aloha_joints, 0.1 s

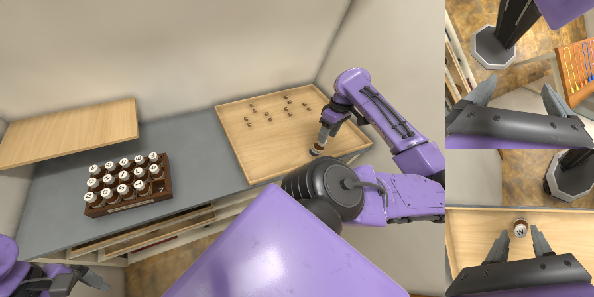R joints 106 139 81 112 -52 -136 38, 132 -623 120, -17 4 -98, 23 97 0, 46. L joints 167 0 10 139 22 -68 66, 239 200 165, -50 1 -86, -54 77 32, 94. Torso joints 736. Base. Head -44 55. Camera 102 -50 641, 41 -40 -82, -69 -72 0
[2.909, -0.001, 0.175, 2.424, 0.380, -1.185, 1.147, 1.00, 1.857, 2.422, 1.419, 1.961, -0.906, -2.367, 0.658, 0.49, 0.736, 0.000, 0.000, 0.000, -0.768, 0.963]

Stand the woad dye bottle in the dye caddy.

[2.909, -0.002, 0.176, 2.424, 0.380, -1.185, 1.148, 1.00, 1.885, 2.427, 1.380, 1.958, -0.948, -2.348, 0.641, 0.49, 0.736, 0.000, 0.000, 0.000, -0.767, 0.963]
